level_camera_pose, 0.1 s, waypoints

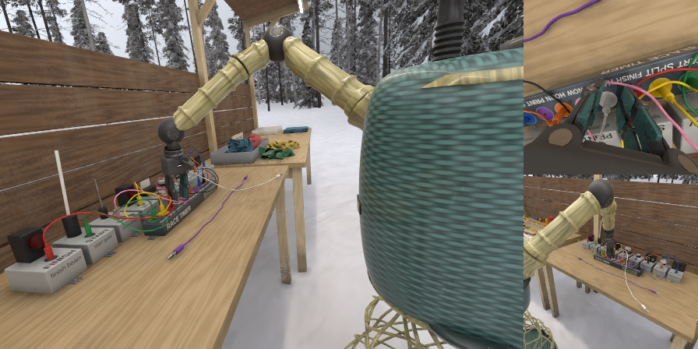R -332 289 894, -9 99 10, -71 0 -71, 30. Base. Camera 368, -2 26 97, 100 9 0
R417572473491599510429500429030 B500500500

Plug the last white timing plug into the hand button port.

R420559471490599510429500429031
